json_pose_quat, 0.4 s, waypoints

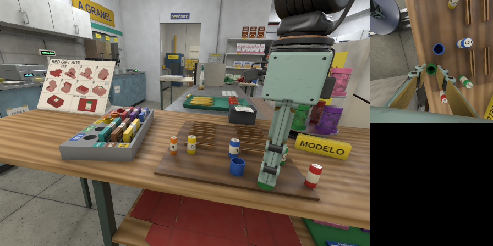R 538 -612 56, 0 0 -100, 95 -32 0, 35. Camera 189 -479 275, 92 17 -34, 20 -98 4
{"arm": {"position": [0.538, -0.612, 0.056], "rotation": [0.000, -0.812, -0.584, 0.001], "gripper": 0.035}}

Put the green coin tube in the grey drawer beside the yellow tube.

{"arm": {"position": [0.538, -0.611, 0.071], "gripper": 0.000}}
